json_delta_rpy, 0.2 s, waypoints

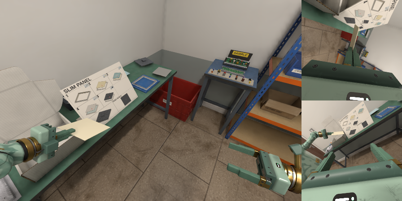R 320 -264 232, 48 85 -19, 78 -52 -35, 110. L 394 337 222, 79 -31 -53, 50 -19 85, 1. Base. Camera 127 4 647, 74 3 -67, 4 -100 0

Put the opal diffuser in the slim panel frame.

{"right": {"position": {"x": 0.8, "y": -0.4, "z": -0.6}}, "left": {"position": {"x": 0.5, "y": -0.5, "z": -0.2}, "grip": 0.00}, "base": {"forward": 35.7, "left": -27.0, "turn_left": 1.0}}
